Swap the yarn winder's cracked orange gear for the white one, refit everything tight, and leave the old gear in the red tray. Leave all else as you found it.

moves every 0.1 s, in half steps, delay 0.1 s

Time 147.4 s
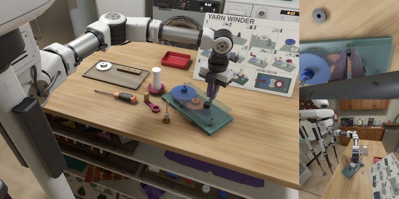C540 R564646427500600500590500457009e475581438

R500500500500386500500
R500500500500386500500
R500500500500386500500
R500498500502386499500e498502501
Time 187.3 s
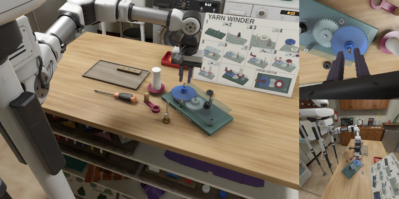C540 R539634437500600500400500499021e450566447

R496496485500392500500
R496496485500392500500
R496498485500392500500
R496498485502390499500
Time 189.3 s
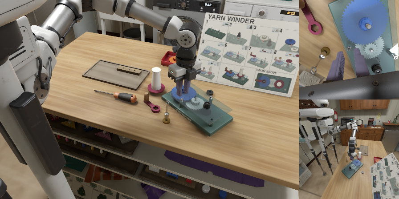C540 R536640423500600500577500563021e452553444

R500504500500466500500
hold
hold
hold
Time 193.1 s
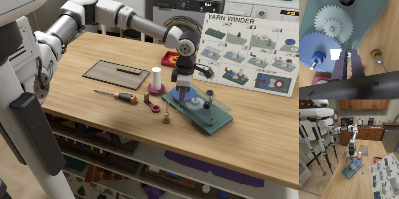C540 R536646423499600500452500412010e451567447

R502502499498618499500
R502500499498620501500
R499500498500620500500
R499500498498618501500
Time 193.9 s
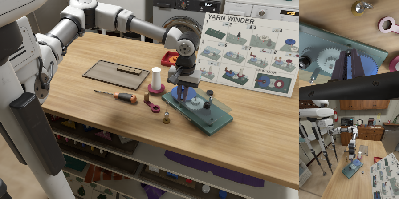C540 R536646423500600500422500562010e451571448

R499500498500618500500
R499500498500618500500
R499500498498610501510
R499500498498570501507
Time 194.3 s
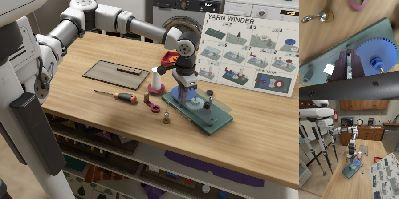C540 R536647423500600500486500599010e450572448

hold
hold
hold
R501500502500500500500
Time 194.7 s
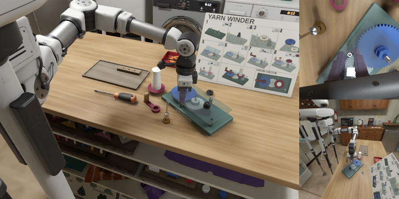C540 R536647423500600500506500600017e450573448

hold
hold
hold
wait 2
R500500500500450500500
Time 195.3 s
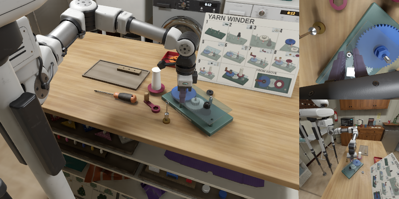C540 R536647423500600500503500600017e450573448

R500500500500400500500
R500500500502380499500
R500500500502378499500
R500500500500378500500
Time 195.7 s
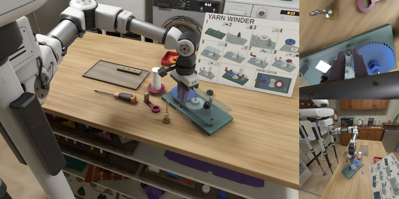C540 R536647423500600500425500566017e450571448

R500500500500378500500
R500500500500378500500
R500500500500378500500
R500498500500378500500
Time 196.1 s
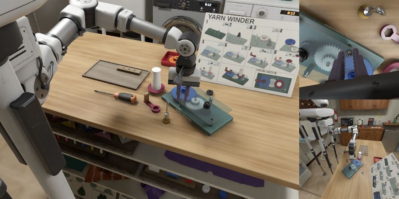C540 R536647423500600500400500493017e451569448

R500498500500378500500
R500500500500378500500e498498501
R500502500502378499500
R500502500502378499500
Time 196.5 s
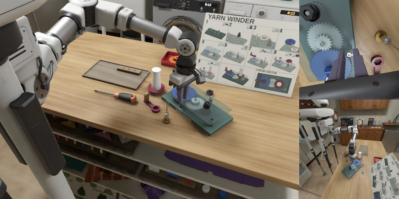C540 R536647423500600500453500412017e451568447

R499500498500378500500
R500498500500378500500
R500498500502378499500
R500500500502378499500
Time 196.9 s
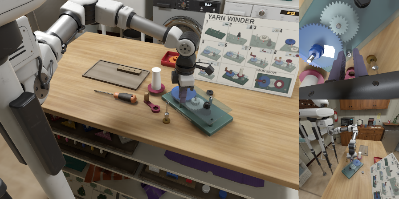C540 R536646423500600500540500408017e452565447

R500502500500378500500
R500500500500378500500
R500500500500378500500
R500500500502378499500
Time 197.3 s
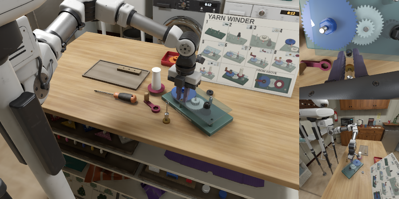C540 R536646423500600500593500463017e452562446

R500500500502386499490
R500498500500428500500
R500500500500472500500
hold
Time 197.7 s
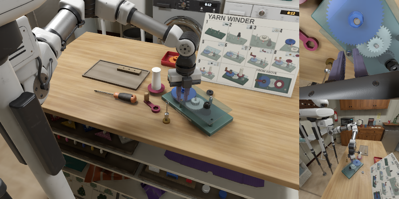C540 R536646423500600500598500518011e453559445

hold
hold
R500500500500510500500
R500500500500550500497
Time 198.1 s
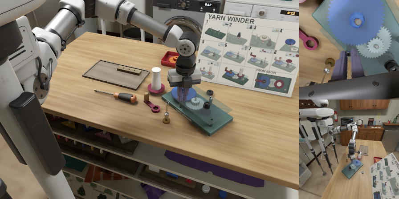C540 R536646423500600500599500511009e453559445

R500500500498594501500
R500500500498618501500
R500500500500622500500
R500500500500622500500
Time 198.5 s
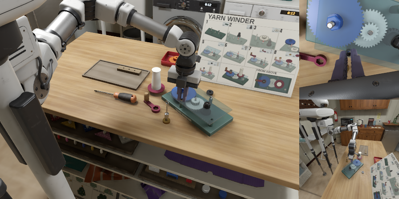C540 R536646423500600500581500441009e452562446

R500500500498622501500
R500500500498622501500
R502500499500622500500
R502500499500622500500
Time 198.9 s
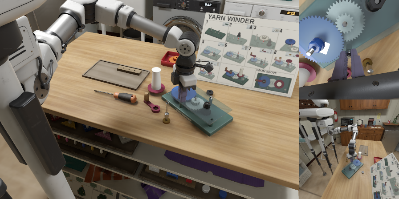C540 R535646423500600500505500400009e452565447

R502500499498622501500
R502500499498622501500
R502500499498622499500
R502500499498622499500
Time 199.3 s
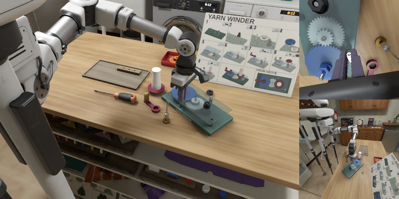C540 R536646423500600500425500434009e451568447

R501500498498622501500
R499500498500622500500
R499500498500624500500
R499500498498622501500
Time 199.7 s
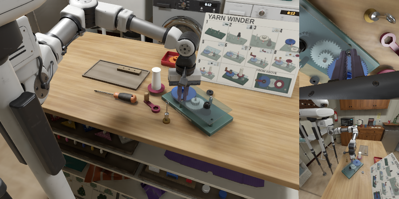C540 R536647423500600501402500519009e451570448

R499500498498622501500
R499500498498622501500
R499500498498622501500
R499500498498622501500
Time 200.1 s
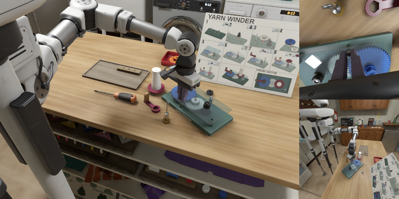C540 R536647423500600500463500593009e450572448

R499500498500614500508
R499500498500572500500
R500500500500528500500
hold
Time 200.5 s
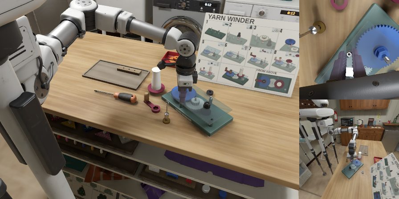C540 R536647423500600500506500600017e450572448

hold
hold
R500500500500450500500
R500500500500400500500
R500500500500378500500
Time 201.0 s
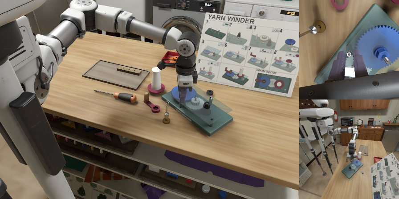C540 R536647423500600500482500598017e450572448

R500500500500378500500
R500500500500378500500
R500500500500378500500
R500500500500378500500
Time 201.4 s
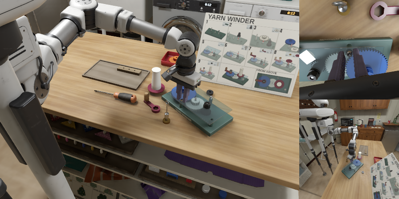C540 R536647423500600500407500537017e451570448

R500500500500378500500e498500501
R500500500502378499500
R500500500502378499500
R499500498500378500500
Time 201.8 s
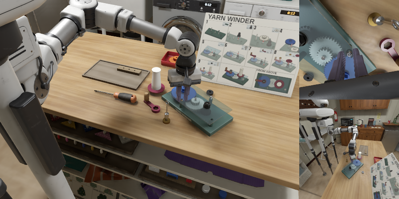C540 R536647423500600500408500461017e451569448

R500500500500378500500
R500500500500378500500
R500500500500378500500
R500500500500378500500
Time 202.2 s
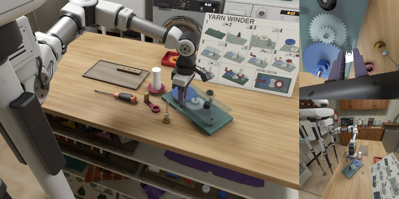C540 R536647423500600500485500401017e451567447

R500500500502378499500
R500500500502378499500
R500500500500378500500
R500500500500378500500
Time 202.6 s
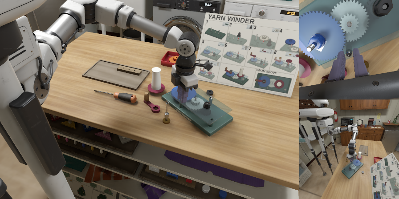C540 R536647423500600500559500420017e452564447

R500500500500378500500
R500500500502378499500
R500500500502386499490
R500500500500428500500
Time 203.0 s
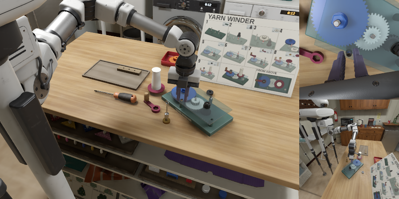C540 R536647423500600500600500496017e453560446

hold
R500500500500496500500
hold
hold
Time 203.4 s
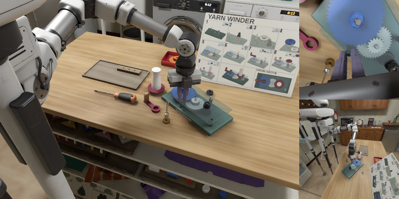C540 R536647423500600500598500517010e453560445

R500500500500508500496
R500500500500550500500
R500500500498596501500
R500500500498618501500
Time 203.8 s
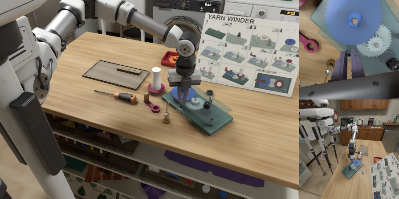C540 R536647423500600500598500482010e452561446

R500500500500620500500
R500500500500622500500
R500500500500622500500
R500500500498622501500
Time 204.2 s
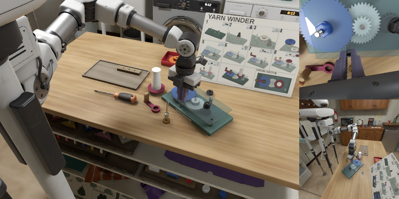C540 R536647423500600500547500412010e452564447

R500500500498622501500
R500500500500622500500
R502500499500622500500
R502500499498622501500
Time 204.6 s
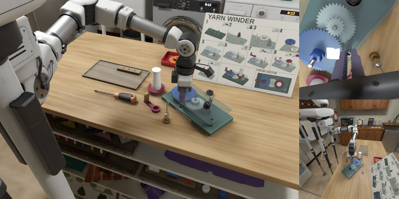C540 R536647423500600500460500408010e451567447

R502500499498622501500
R500500500498622501500
R500500500498622501500
R499500498498622501500
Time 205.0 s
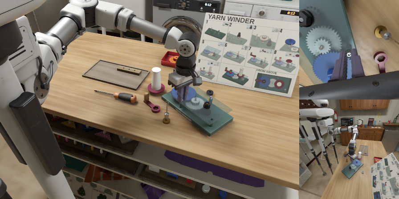C540 R536647423500600500403500474010e451569448

R499500498498622501500
R499500498498622501504
R499500498498622501500
R499500498500622500500
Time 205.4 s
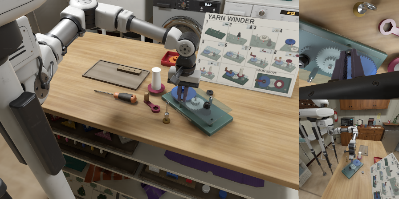C540 R536647423500600500419500559009e451571448

R499500498500622500500
R500500500498622501500
R500500500498614501510
R500500500500572500508
